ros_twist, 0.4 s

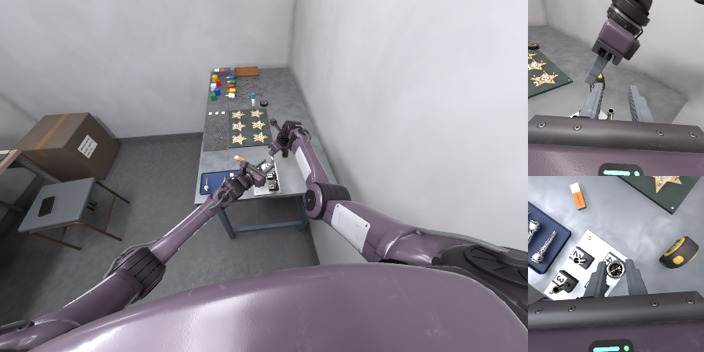R 725 -172 939, 35 26 -90, 59 -80 0, 26. L 617 -120 980, 63 -76 -18, -77 -64 3, 36. Camera 129 -14 1593, 57 -11 -82, -18 -98 0

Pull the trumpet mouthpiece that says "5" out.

right_twist: {linear: {x: -0.002, y: 0.003, z: 0.000}, angular: {x: 0.00, y: 0.00, z: 0.00}}
right_gripper: {position: 0.000}
left_twist: {linear: {x: 0.000, y: 0.000, z: 0.000}, angular: {x: 0.00, y: 0.00, z: 0.00}}
left_gripper: {position: 0.036}
